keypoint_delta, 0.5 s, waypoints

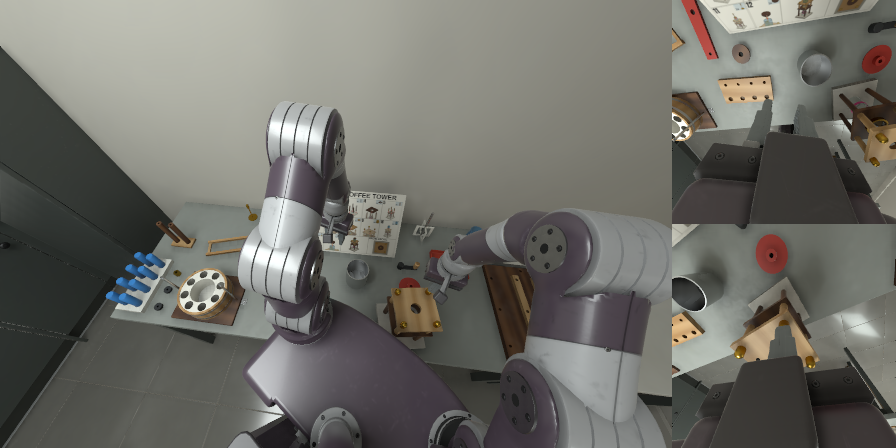R 290 672 246, -1 100 0, 93 0 -37, 0. L -1 643 402, 0 100 0, 91 0 -41, 33. Base. Head 39 54. Camera 959, 0 82 58, 100 0 0

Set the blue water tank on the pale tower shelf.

R499483499500500500500500500 L499499498500501501500501501 B500500500 E499500
